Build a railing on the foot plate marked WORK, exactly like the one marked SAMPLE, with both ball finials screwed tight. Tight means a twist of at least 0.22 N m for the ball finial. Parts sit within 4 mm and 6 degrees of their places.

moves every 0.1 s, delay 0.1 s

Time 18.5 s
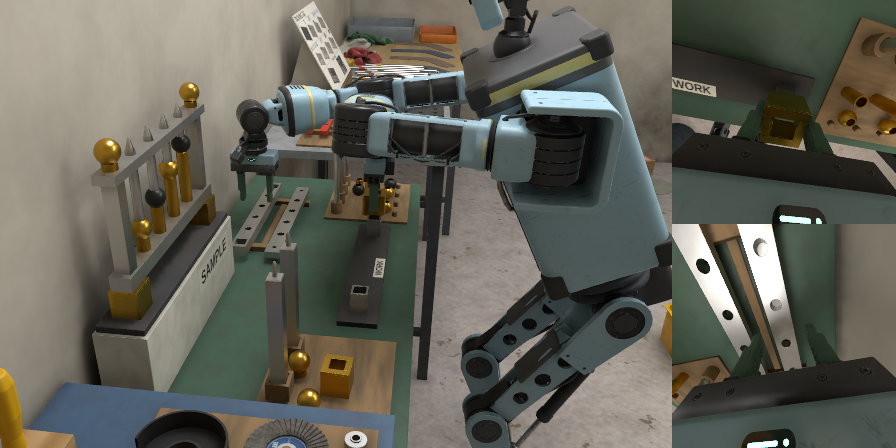C526 R451666621500600500401500514058e526602637 L525659604500600501514499599048e511588529

hold
hold
L499505499
L499512500499501500500
L500517500
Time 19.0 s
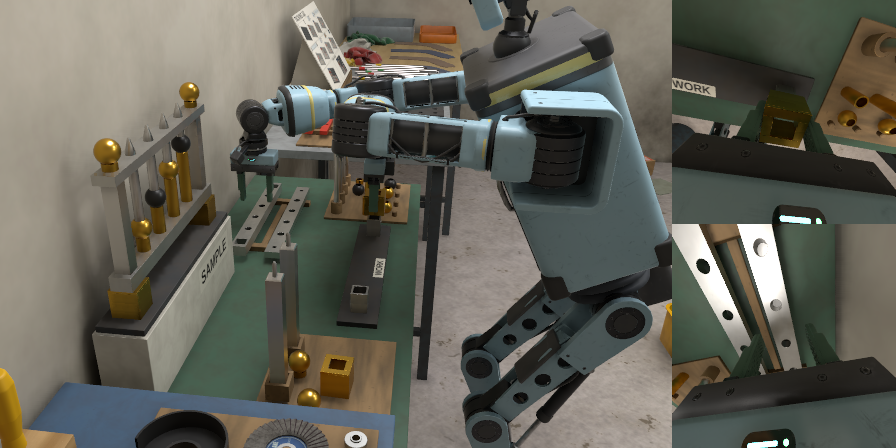C526 R451666621500600500401500514058e526602637 L524661603500600500514500599048e511590530

L501520500
L500521500
L500520500
L500518500
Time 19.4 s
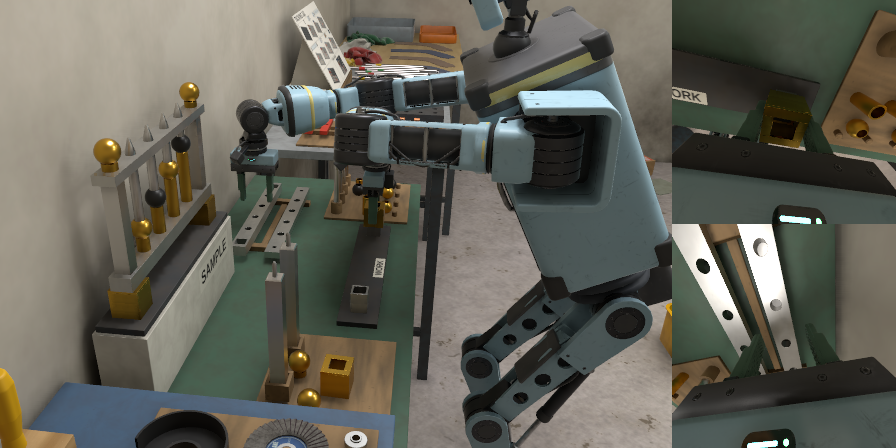C526 R451666621500600500401500514058e526602637 L525670604501600499515501599048e512595531

L500514500
L500508500e501501502
hold
hold
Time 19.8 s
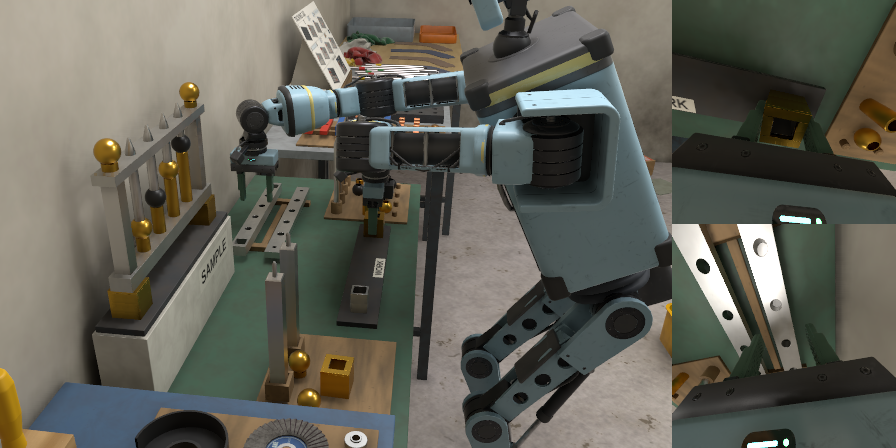C526 R451666621500600500401500514058e526602637 L525675604501600500515500599048e512596531

hold
L500500500500500500500
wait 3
L500500500500500500514
L500500500500500500512
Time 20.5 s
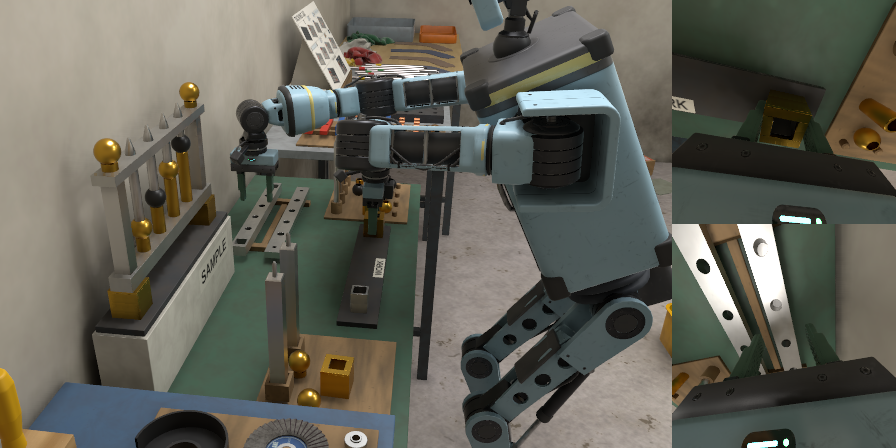C526 R451666621500600500401500514058e526602637 L525675604501600500515500599048e512596531

hold
hold
L500497500
L500490500
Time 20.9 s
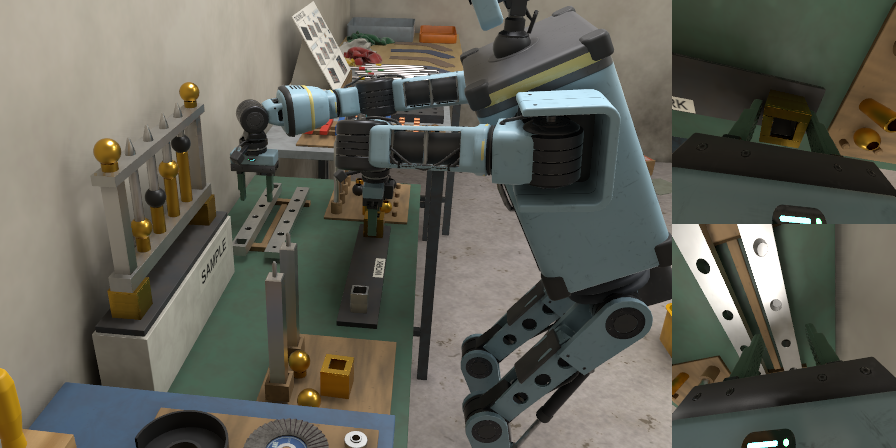C526 R451666621500600500401500514058e526602637 L525674604501600500515500599060e512596531

L500483500
L500478500
L499475499
L499475494
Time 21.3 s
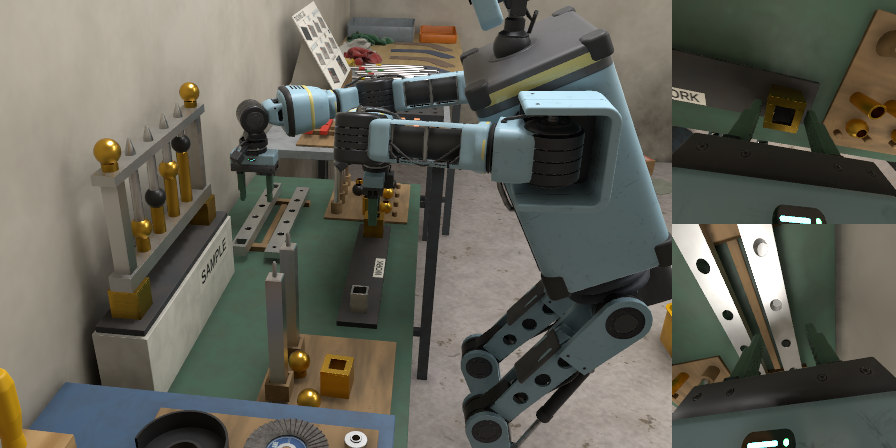C526 R451666621500600500401500514058e526602637 L525665603501600500515500599060e511591530

L497478485
L495486469
L493493457500500500504
L491498450500501500500
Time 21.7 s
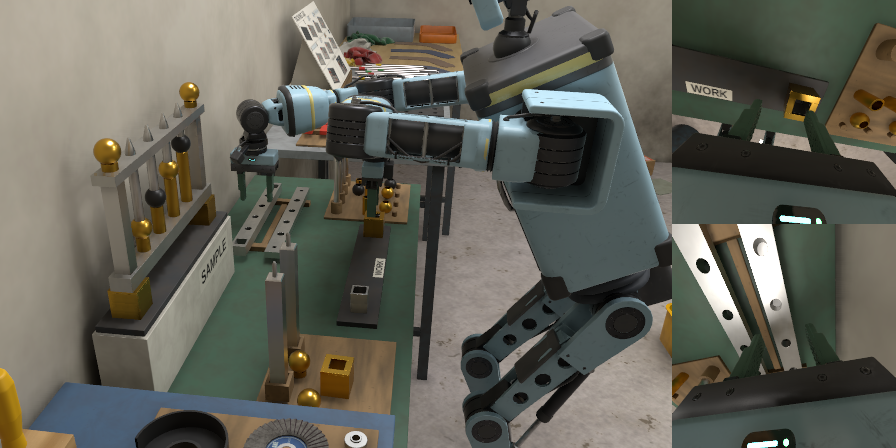C526 R451666621500600500401500514058e526602637 L522659591500600500515500599064e507586518

L491501448499501500497
L492502448
L492502448e497494449
L491501447500501499500e501493448
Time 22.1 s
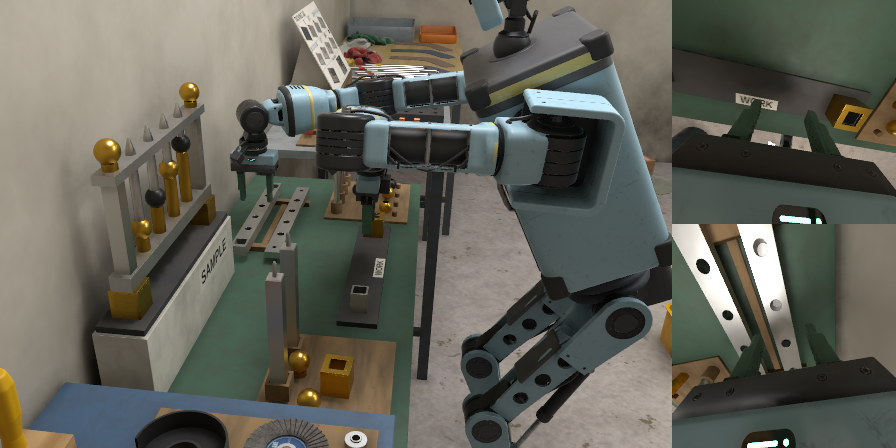C526 R451666621500600500401500514058e526602637 L519659568500600500516500599061e504583496

L491501448
L492501448
L492502448499500500505
L491502448499501500500
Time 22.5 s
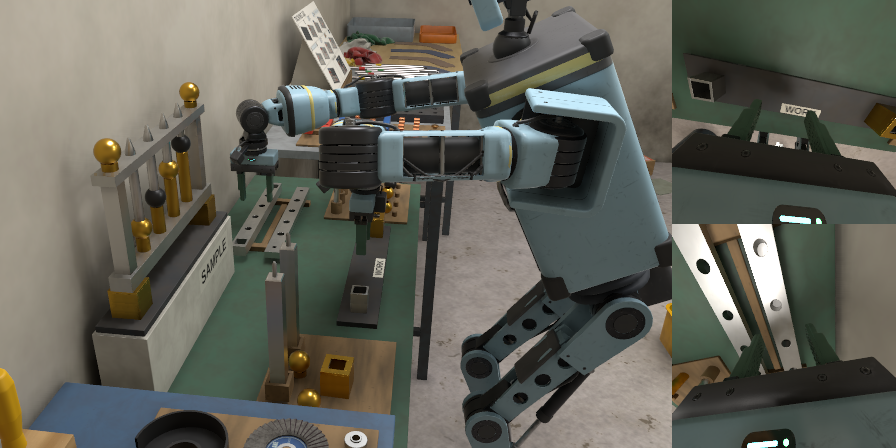C526 R451666621500600500401500514058e526602637 L515659545500600500517500599066e507582472

L491501448499501500497e520496449
L491501447e524495451
L491501448e528498451
L492501448500501500500e532500453
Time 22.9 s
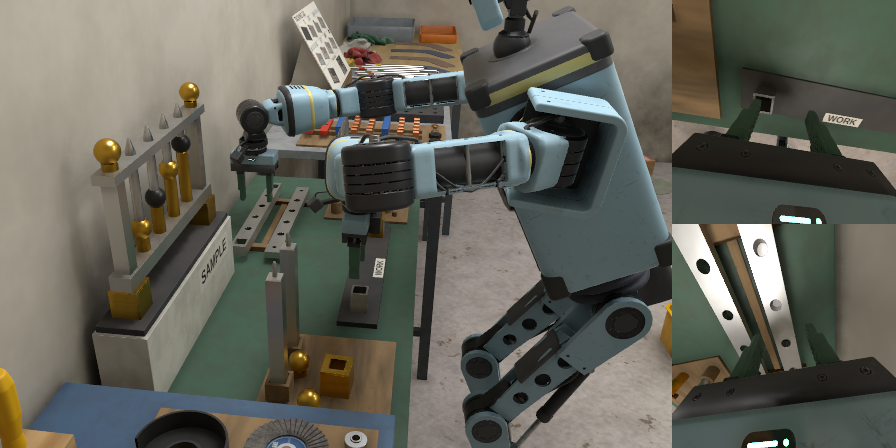C526 R451666621500600500401500514058e526602637 L511660522500600500518500598063e518581449

L492501448
L491502448
L491501448499500500505
L491501447
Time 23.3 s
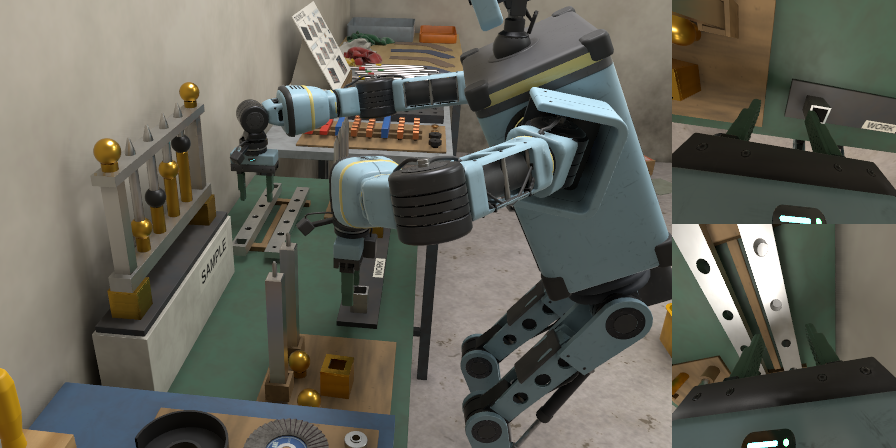C526 R451666621500600500401500514058e526602637 L507660499500600500519500598063e535583431

L491502447499501500500
L492502448499501500497e537503477
L492501449
L491501450
